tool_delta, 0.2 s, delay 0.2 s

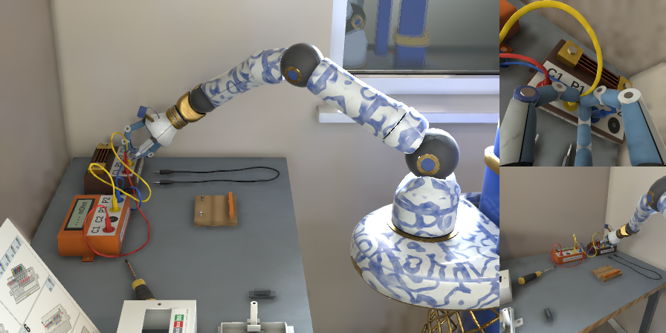R -311 752 1613, -81 58 -9, -10 1 99, 3, tips 0 -13 132, 3 3 131, -7 7 131. Base. Camera 833, 0 44 90, 100 -1 0

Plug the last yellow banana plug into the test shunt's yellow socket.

R501500500500499500525t500493500i519508502m490503501 B500500500
